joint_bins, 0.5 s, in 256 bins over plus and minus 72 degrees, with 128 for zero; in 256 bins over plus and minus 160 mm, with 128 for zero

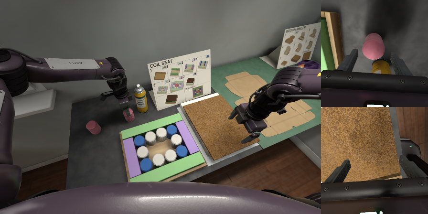R joints -31 128 6 122 -48 13 42, 384 -350 174, 0 0 -100, -99 -13 0, 110. L joints 99 28 -127 81 -59 13 74, 547 192 101, 0 0 -100, 94 35 0, 74. Torso joints 808. Base. Head 0 54. Camera 129 -1 690, 59 0 -81, 0 -100 0

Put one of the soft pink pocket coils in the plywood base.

127 128 128 128 129 127 128 255 119 129 134 124 127 122 124 171 131 128 128 128 128 128
